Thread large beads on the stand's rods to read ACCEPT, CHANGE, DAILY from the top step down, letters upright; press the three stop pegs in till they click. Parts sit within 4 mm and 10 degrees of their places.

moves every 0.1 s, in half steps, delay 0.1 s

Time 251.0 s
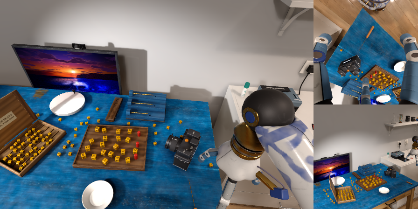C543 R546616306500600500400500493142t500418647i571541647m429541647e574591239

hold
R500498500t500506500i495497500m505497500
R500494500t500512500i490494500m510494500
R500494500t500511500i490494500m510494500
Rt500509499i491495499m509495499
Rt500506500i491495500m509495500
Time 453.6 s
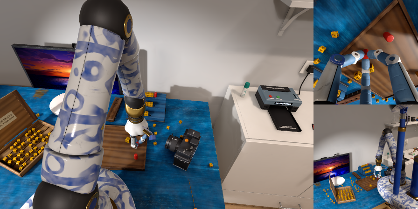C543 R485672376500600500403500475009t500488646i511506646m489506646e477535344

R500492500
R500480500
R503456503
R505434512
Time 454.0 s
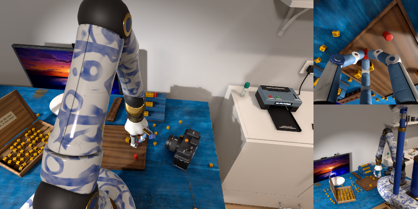C543 R485669376500600500403500475009t500488646i511506646m489506646e477533343

R512428535499506498500
R521436561499512498500
R528460584500516500500
R535482599500518500500e505534543
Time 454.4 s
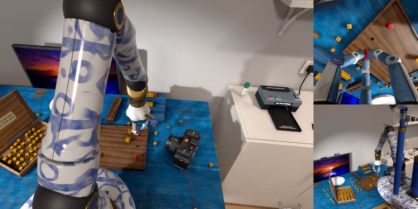C543 R488655384501600500402501479009t500488646i511506646m489506646e475528336

R538494605500520500500e506548556
R536500606501520502500e510556557
R536502606503518500500e513562558
R536502606502520499500
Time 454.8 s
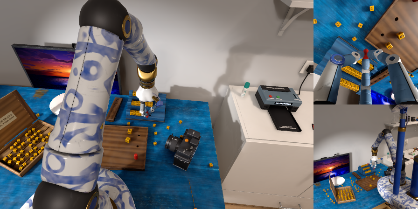C543 R496652407500600499400500494009t500488646i511506646m489506646e477538348

R534502595502518499500
R529502580504514499500
R519502552504510499500
R509502526502506499500
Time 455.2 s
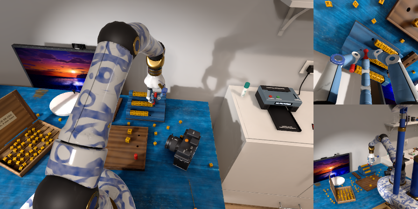C543 R503652427500600500400500507009t500488646i511506646m489506646e480553359

R503500510
hold
hold
R498504501
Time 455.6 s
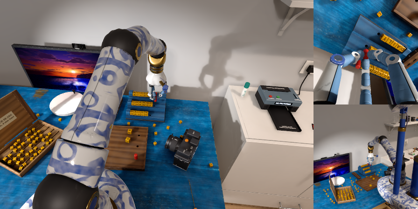C543 R504652431501600500400501509009t500488646i511506646m489506646e480557361

R498510501
R497518503502500499500
R497526503
R497524503
